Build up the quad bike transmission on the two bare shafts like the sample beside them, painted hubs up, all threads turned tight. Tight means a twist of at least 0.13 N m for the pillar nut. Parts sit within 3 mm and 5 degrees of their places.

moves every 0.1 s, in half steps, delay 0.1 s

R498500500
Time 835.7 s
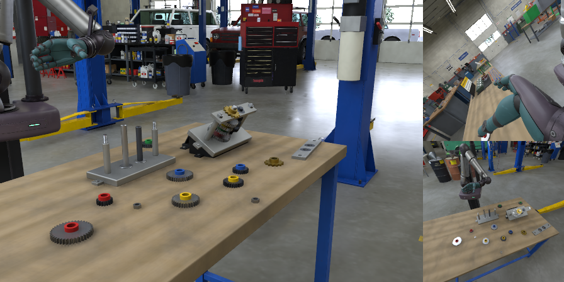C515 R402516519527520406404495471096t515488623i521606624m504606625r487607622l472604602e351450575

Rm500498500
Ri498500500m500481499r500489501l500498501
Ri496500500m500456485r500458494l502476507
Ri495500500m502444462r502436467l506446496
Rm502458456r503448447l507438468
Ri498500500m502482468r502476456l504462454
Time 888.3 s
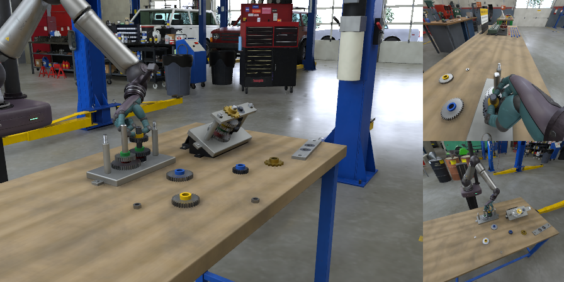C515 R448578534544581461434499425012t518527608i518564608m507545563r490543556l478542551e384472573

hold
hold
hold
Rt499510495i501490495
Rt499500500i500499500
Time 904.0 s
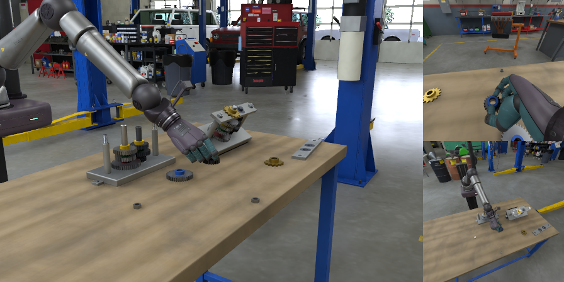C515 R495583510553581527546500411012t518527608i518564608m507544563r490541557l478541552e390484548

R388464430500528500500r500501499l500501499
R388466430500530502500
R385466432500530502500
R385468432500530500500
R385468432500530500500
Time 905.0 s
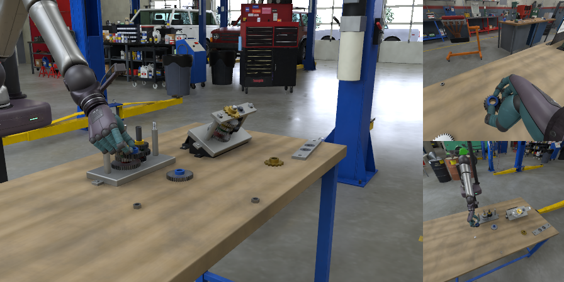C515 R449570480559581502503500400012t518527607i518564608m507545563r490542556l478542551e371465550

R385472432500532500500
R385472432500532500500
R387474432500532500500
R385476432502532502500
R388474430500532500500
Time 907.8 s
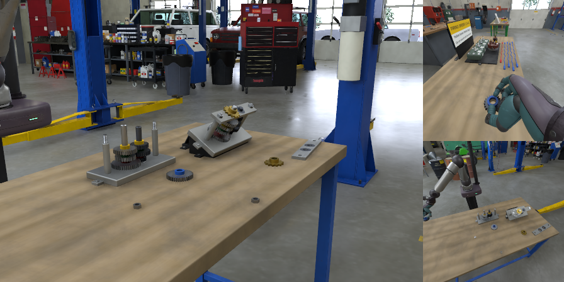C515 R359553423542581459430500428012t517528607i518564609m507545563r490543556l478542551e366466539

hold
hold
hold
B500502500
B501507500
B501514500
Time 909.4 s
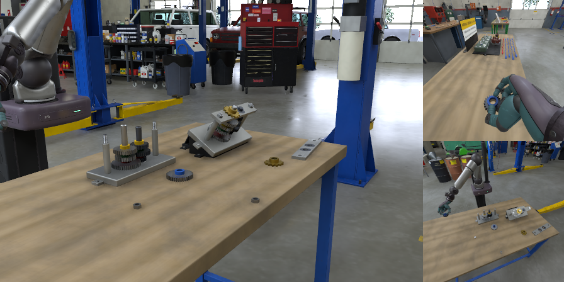C515 R388553460542581459430500428012t517528607i518564609m507545563r490543556l478542551e398466580

B506570499
B506571499
B506571500
B505570500
B505568500
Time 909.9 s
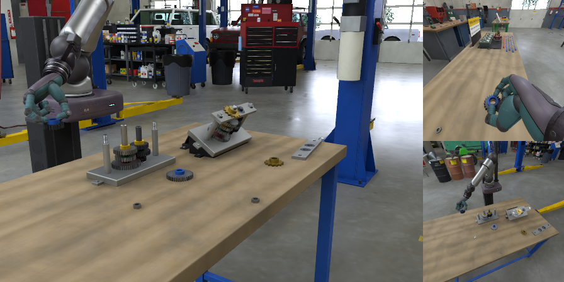C515 R413553490542581459430500429012t517528607i518564609m507545563r490543556l478542551e422466610

B505565500
B505562500
B505558499
B504553499
B504547500
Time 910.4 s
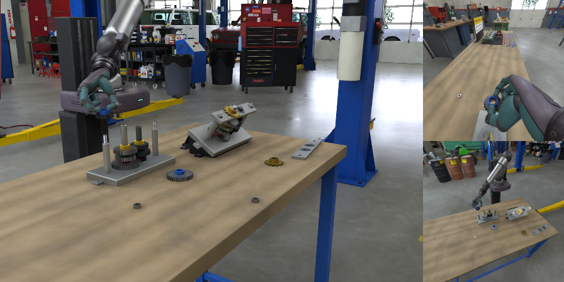C515 R434553517542581458430500429012t517528607i518564609m507545563r490543556l478542551e443466636

B503541500
B503535500
B502528500
B502520500
B501513500
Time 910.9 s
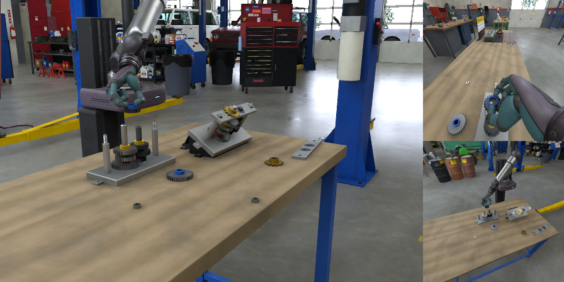C515 R446553533542581458430500429012t517528607i518564609m507545563r490543556l478542551e454466650

hold
hold
hold
hold
hold
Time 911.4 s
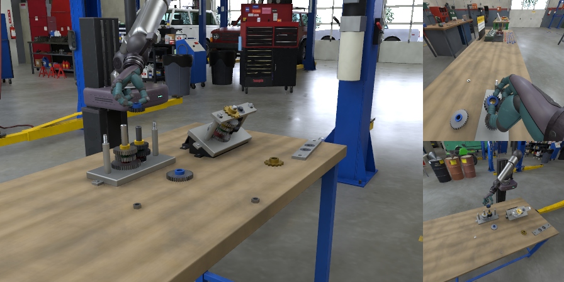C515 R447553534542581458430500429012t517528607i518564609m507545563r490543556l478542551e455466651

R500518504498500500500
R500538504496500500500
R500556504494500499500
R498556504
R500544504496500500500
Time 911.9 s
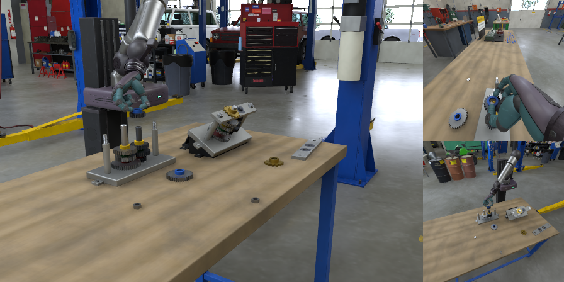C515 R447560534542580457430498429012t517528607i518564609m507545563r490543556l478542551e449465646

R500530504
R500526504
R498526504
R498538502
R498546500500498498500
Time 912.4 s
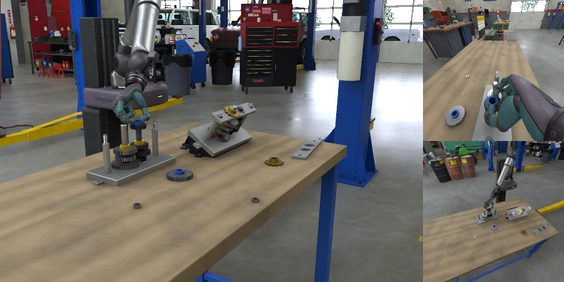C515 R447567535542579456430497429012t517528607i518564609m507545563r490543556l478542551e444466640

R498546502
R498536500
R498522502
hold
hold
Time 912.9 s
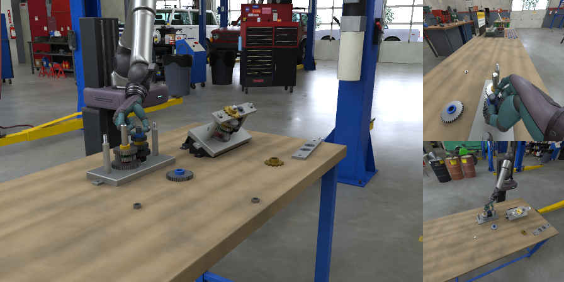C515 R447575535543579456430498428012t517528607i518564609m507545563r490543556l478542551e440468635

hold
R500500500t500514493i503485492
Rt500505498i501494498
Rt500499500i500501500
Rt500496501i499503500
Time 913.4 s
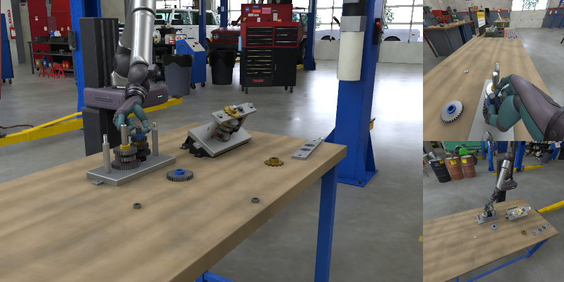C515 R447575535543579456430498428012t517528607i518564609m507545563r490543556l478542551e440468635

Rt499494500i499506500
Rt499494500i499507499m500499505r500498504l500498503
Rt500499499i500504499m500498507r500499503l501497505
Ri500501499m500499509r500498507l500499503
R498496502i500499500r500499504l501499505
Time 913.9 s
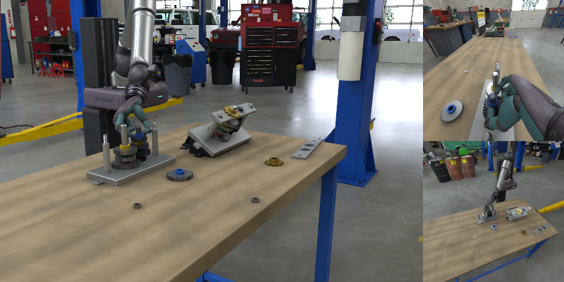C515 R447575535543579456430498428020t517523607i517571608m507543570r490541560l478540555e440468634

R498478502m499501504
R500458502r500500502l501499504
R506440499504494496500r500500502l500500502
R516436497513486493500t499497500i499503500m500500501r500500502
R533438491519478488500r500500502l500500501
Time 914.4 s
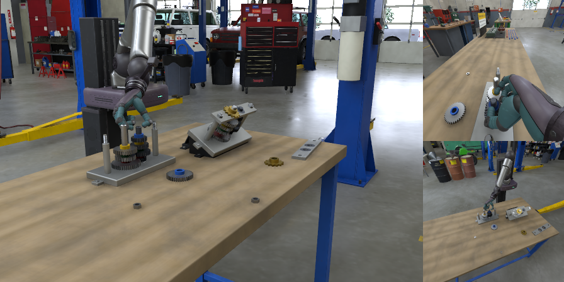C515 R449567534546579460433501426020t517523607i517571608m506544574r490540564l479539559e441465639

R549446486525472484500r500500502
R566462482528468482500
R576484474530466482500
R585518463525468488500
R584550451518474496500
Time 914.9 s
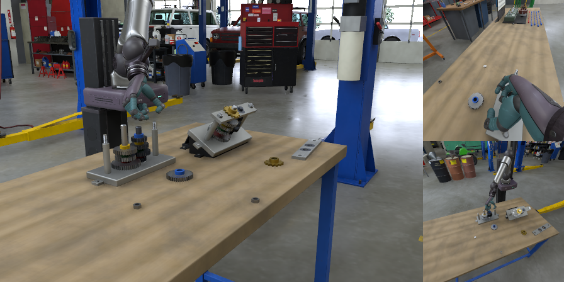C515 R463562531560579487451523416023t516521607i516573608m506544574r490540566l479539560e438467636

R577578446505486506500
R563594447492500517500
R548598452482512527500
R536592457475518530500
R527578464474518528500
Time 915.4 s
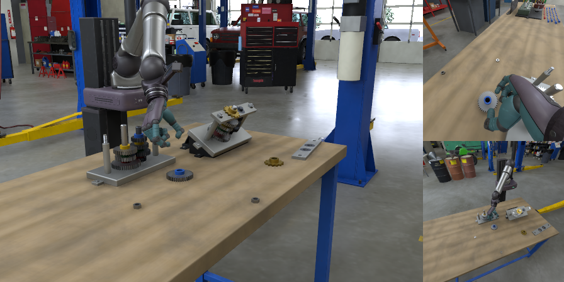C515 R476581519550585485450515415023t516521607i516573608m506544574r490540566l479539560e456486627

R518560471476516522500
R512536481483510515500
hold
hold
hold
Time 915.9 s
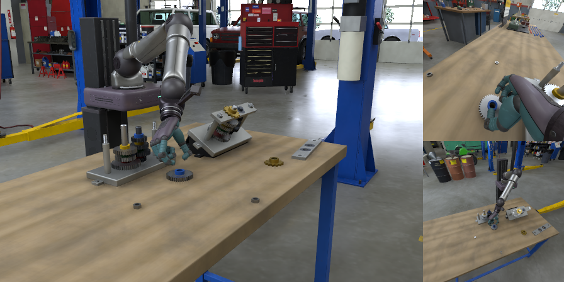C515 R478589515540588473443500418023t516521607i516573608m506544574r490540566l479539560e470500629

hold
R498514502
R498528502
R498538502
R498538502t501505500i501495500
R498528502
